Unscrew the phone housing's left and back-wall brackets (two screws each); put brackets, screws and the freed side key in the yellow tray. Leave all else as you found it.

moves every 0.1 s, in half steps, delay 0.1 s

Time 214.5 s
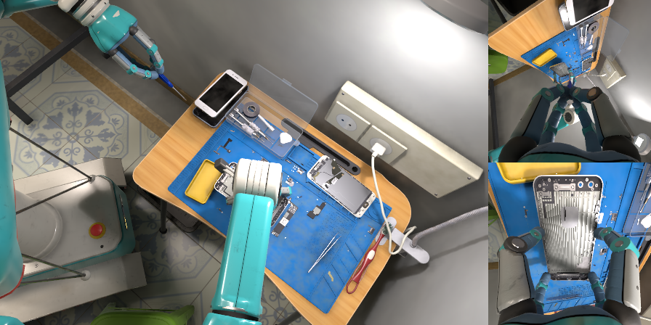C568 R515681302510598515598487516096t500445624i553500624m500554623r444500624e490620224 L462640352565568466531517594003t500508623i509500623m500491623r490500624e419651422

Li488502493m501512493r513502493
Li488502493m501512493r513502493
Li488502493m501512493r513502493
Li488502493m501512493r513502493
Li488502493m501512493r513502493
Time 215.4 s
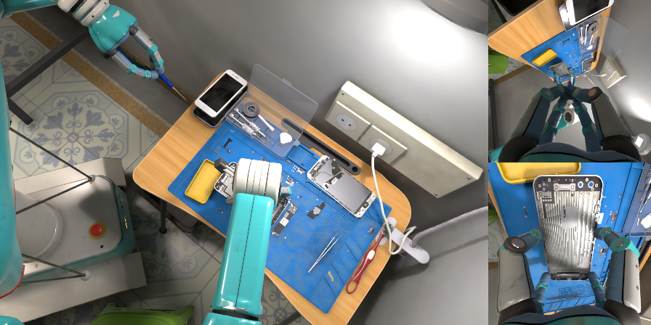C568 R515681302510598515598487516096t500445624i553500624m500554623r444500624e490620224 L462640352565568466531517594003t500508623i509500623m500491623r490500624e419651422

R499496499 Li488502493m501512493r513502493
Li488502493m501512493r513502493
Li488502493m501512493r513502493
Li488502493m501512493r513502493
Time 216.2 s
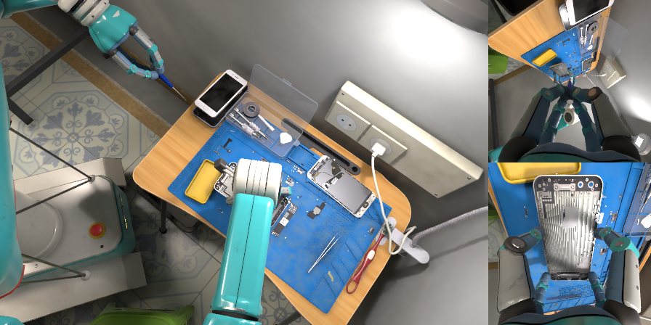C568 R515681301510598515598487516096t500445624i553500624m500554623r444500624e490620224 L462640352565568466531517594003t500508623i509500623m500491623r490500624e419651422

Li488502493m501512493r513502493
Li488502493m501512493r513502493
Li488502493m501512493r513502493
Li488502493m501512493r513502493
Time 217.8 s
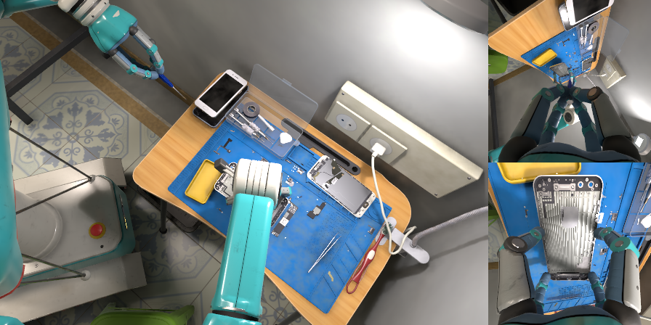C568 R515681301510598515598487516096t500445624i553500624m500554623r444500624e490620224 L462640352565568466531517594004t500508622i509500623m500491623r490500624e419651422

Li488502493m501512493r513502493
Li488502493m501512493r513502493
Li488502493m501512493r513502492
Li488502493m501512493r513502492
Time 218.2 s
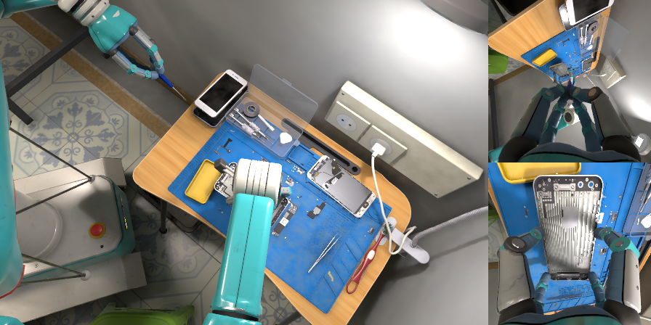C568 R515681301510598515598487516096t500445624i553500624m500554623r444500624e490620224 L462640352565568466531517594004t500509623i509500623m500491623r490500624e419651422

Li488502493m501512493r513502492
Li488502493m501512493r513502493
Li488502493m501512493r513502493
Li488502493m501512493r513502493
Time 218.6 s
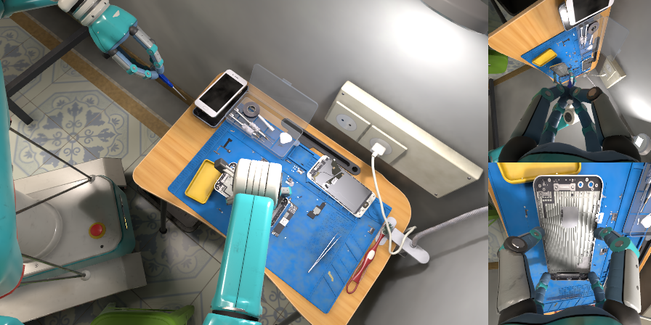C568 R515681301510598515598487516096t500445624i553500624m500554623r444500624e490620224 L462640352565568466531517594003t500509623i509500623m500491623r490500623e419651422

Li488502493m501512493r513502493
Li488502493m501512493r513502493
Li488502493m501512493r513502493
Li488502493m501512493r513502493
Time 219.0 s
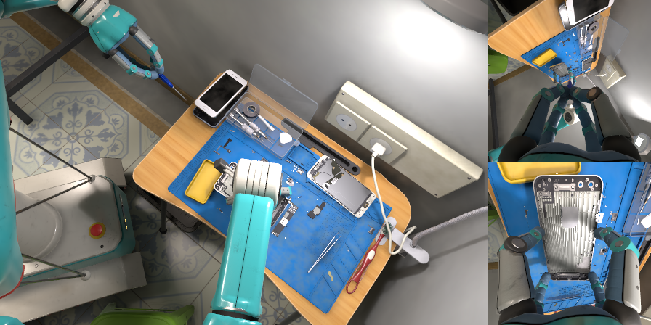C568 R515681301510598515598487516096t500445624i553500624m500554623r444500624e490620224 L462640352565568466531517594003t500509623i509500623m500491623r490500624e419651422

Li488502493m501512493r513502493
Li488502493m501512493r513502493
Li488502493m501512493r513502493
Li488502493m501512493r513502493
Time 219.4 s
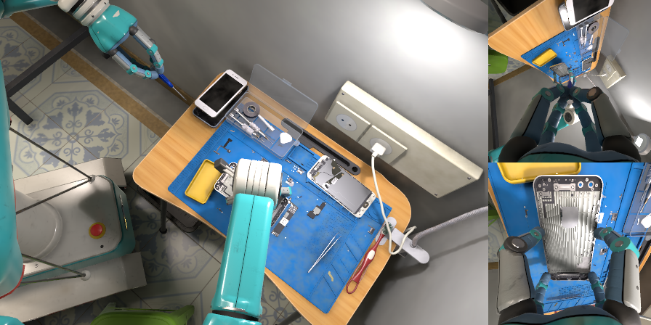C568 R515681301510598515598487516096t500445624i553500624m500554623r444500624e490620224 L462640352565568466531517594003t500509623i509500623m500491623r490500624e419651422

Li488502493m501512493r513502493
Li488502493m501512493r513502493
Li488502493m501512493r513502493
Li488502493m501512493r513502493
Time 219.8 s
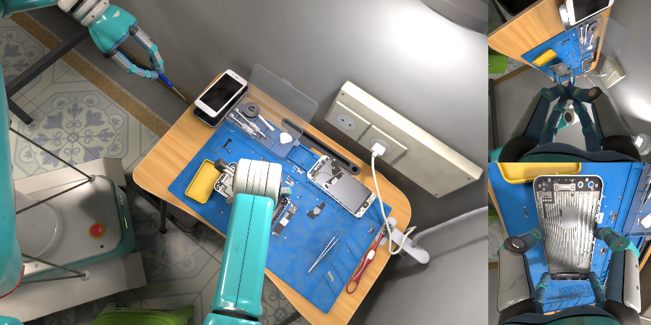C568 R515681301510598515598487516096t500445624i553500624m500554623r444500624e490620224 L462640352565568466531517594003t500509623i509500623m500491623r490500624e419651422

Li488502493m501512493r513502493
Li488502493m501512493r513502493
Li488502493m501512493r513502493
Li488502493m501512493r513502493
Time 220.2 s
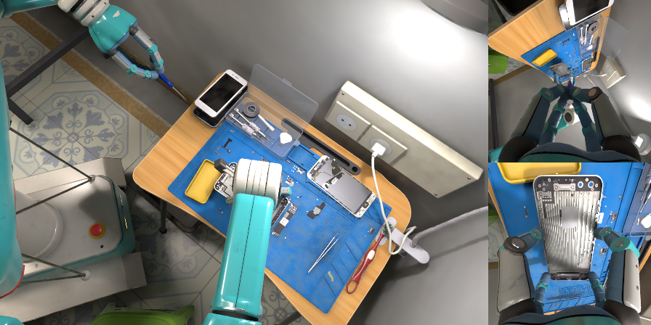C568 R515681301510598515598487516096t500445624i553500624m500554623r444500624e490620224 L462640352565568466531517594003t500509623i509500623m500491623r490500624e419651422

Li488502493m501512493r513502493
Li488502493m501512493r513502493
Li488502493m501512493r513502493
Li488502493m501512493r513502493
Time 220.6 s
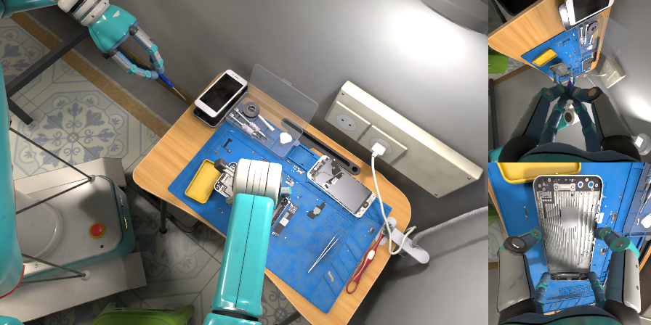C568 R515681301510598515598487516096t500445624i553500624m500554623r444500624e490620224 L462640352565568466531517594003t500509623i509500623m500491623r490500624e419651422

Li488502493m501512493r513502493
Li488502493m501512493r513502493
Li488502493m501512493r513502493
Li488502493m501512493r513502493
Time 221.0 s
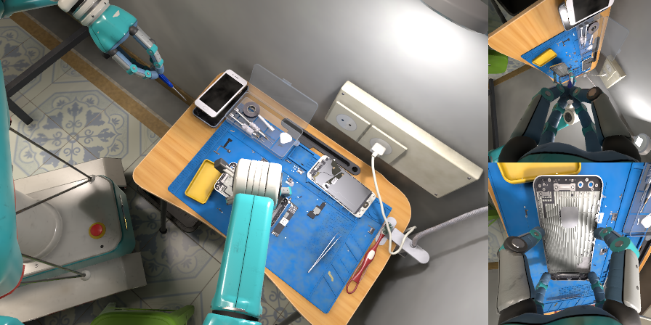C568 R515681301510598515598487516096t500445624i553500624m500554623r444500624e490620224 L462640352565568466531517594003t500509623i509500623m500491623r490500624e419651422

Li488502493m501512493r513502493
Li488502493m501512493r513502493
Li488502493m501512493r513502493
Li488502494m501512493r513502493
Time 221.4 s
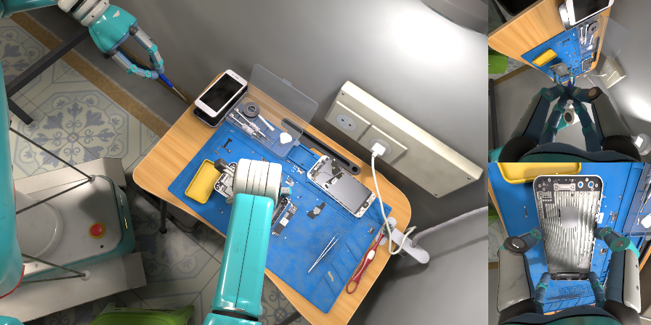C568 R515681301510598515598487516096t500445624i553500624m500554623r444500624e490620224 L462640352565568466531517594003t500509623i509500623m500491623r490500624e419651422

Li488502494m501512493r513502493
Li488502493m501512493r513502493
Li488502493m501512493r513502493
R500496500497500503500 Li488502493m501512493r513502493
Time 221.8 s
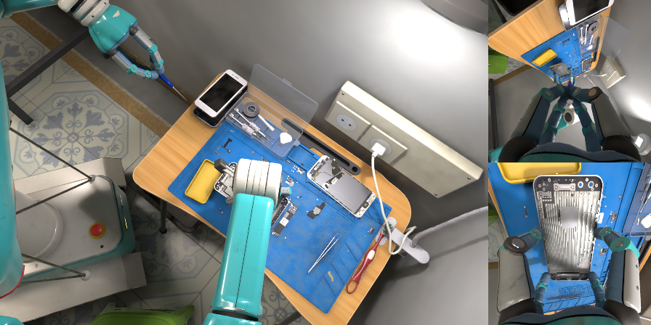C568 R515681301510598515598487516096t500445624i553500624m500554623r444500624e490620224 L462640352565568466531517594003t500509623i509500623m500491623r490500624e419651422

R501496501491500505500 Li488502493m501512493r513502493
R501496504485500511500 Li488502493m501512493r513502493
R501496504484500512500 Li488502493m501512493r513502493
R500496503485500511500 Li488502493m501512493r513502493
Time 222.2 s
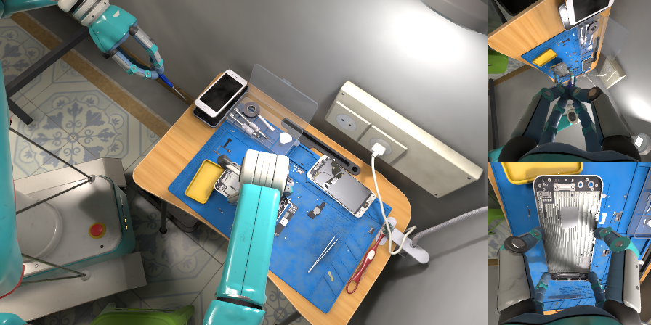C568 R515681302505600508599494516096t500445624i553500624m500554623r444500624e491620228 L462640352565568466531517594003t500509623i509500623m500491623r490500624e419651422

R500496503490500507500 Li488502493m501512493r513502493
R500498500493500504500 Li488502493m501512493r513502493
Li488502493m501512493r513502493
Li488502493m501512493r513502493
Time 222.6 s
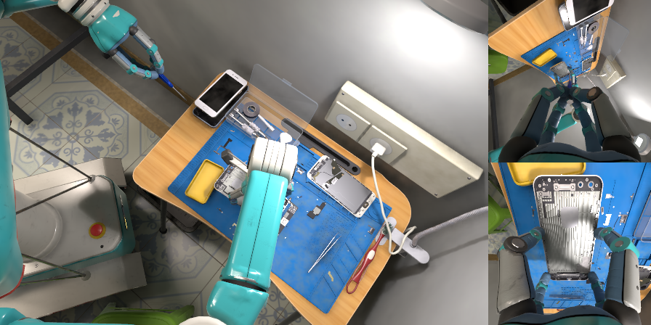C568 R515681302500600500599500516096t500445624i553500624m500554623r444500624e491620234 L462640352565568466531517594003t500509623i509500623m500491623r490500624e419651422

Li488502493m501512493r513502493
Li488502493m501512493r513502493
R500500500 Li488502493m501512493r513502493
R500508500 Li488502493m501512493r513502493
R499516499 Li488502493m501512493r513502493
R499522499 Li488502493m501512493r513502493
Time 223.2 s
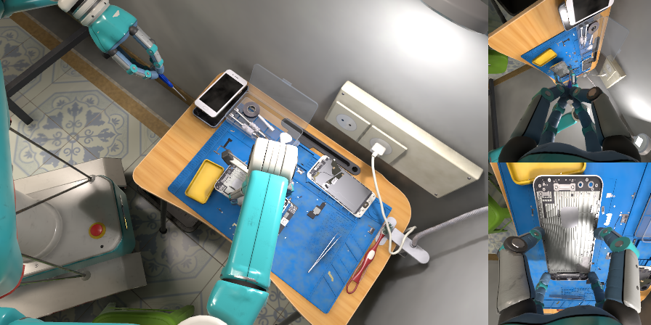C568 R515682302500600500599500517096t500445624i553500624m500554623r444500624e491620234 L462640352565568466531517594003t500509623i509500623m500491623r490500624e419651422

R500526500e500508503 Li488502493m501512493r513502493
R500526500 Li488502493m501512493r513502493
R499520501 Li488502493m501512493r513502493
R497518500 Li488502493m501512493r513502493
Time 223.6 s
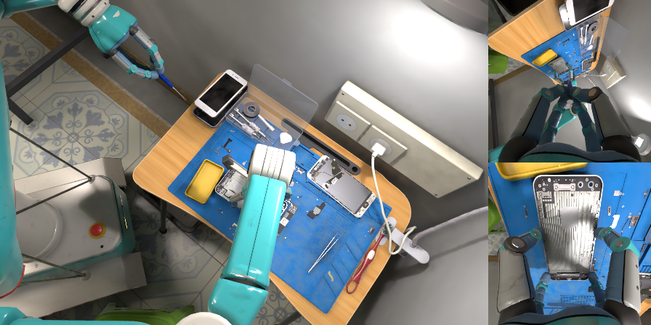C568 R516688302500600500599500517096t500445624i553500624m500554623r444500624e491622234 L462640352565568466531517594003t500509623i509500623m500491623r490500624e419651422

R500510500 Li488502493m501512493r513502493
R500504500 Li488502493m501512493r513502493
R499500499 Li488502493m501512493r513502493
R499498499 Li488502493m501512493r513502493
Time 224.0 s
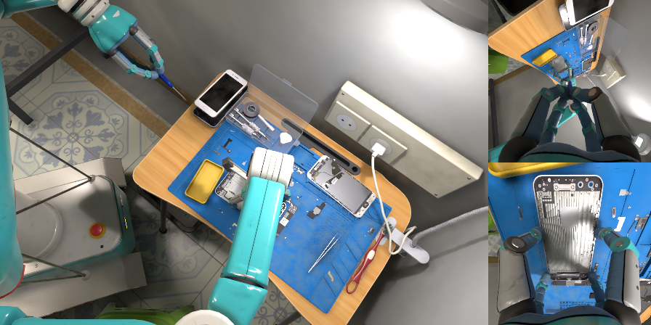C568 R516691302500600500599500517096t500445624i553500624m500554623r444500624e491624235 L462640352565568466531517594003t500509623i509500623m500491623r490500624e419651422

Li488502493m501512493r513502493
Li488502493m501512493r513502493
Li488502493m501512493r513502493
Rt500513500i478500498m500476498r524500499 Li488502493m501512493r513502493
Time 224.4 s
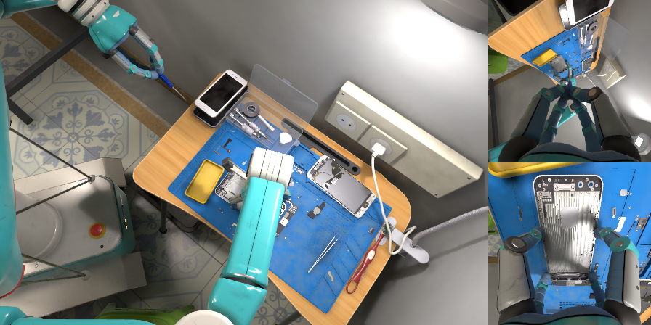C568 R515691302500600500599500517096t500445624i553500624m500554623r444500624e491624235 L462640352565568466531517594003t500509623i509500623m500491623r490500624e419651422

Rt500504501i492500501m500491501r511500501 Li488502493m501512493r513502493
Rt500495500i505500500m500504500r498500500 Li488502493m501512493r513502493
Rt500493499i508500499m500508499r494500499 Li488502494m501512493r513502493
Rt500492499i510500499m500509499r493500499 Li488502494m501512493r513502493
